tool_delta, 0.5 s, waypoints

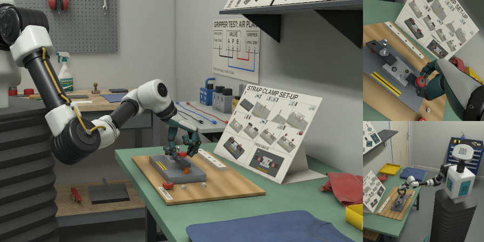R 5 387 1457, 0 100 -1, 90 0 45, 36, tips 15 21 125, 24 72 125, 6 72 126, -10 41 64, -21 39 58. Base. Camera 481, 0 19 98, 100 0 0

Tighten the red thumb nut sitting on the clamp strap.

R501498499500501395501t500500500i500500500m500500500r500500503l500500501 B500500500
